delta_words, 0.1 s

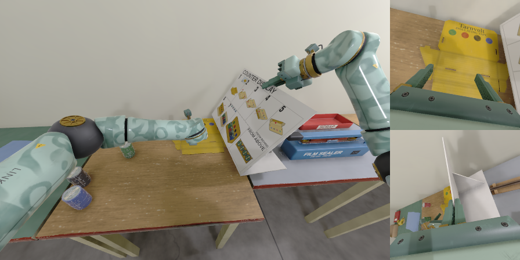R 275 189 493, -47 65 60, 86 49 13, 3. L -13 428 466, -4 75 66, 100 1 5, 99. Base. Camera 1363, 0 64 77, 100 0 0

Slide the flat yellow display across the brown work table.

R up 1 near 1 tipaway 0 close 3 L right 37 down 19 away 23 tipaway 1 B500500500
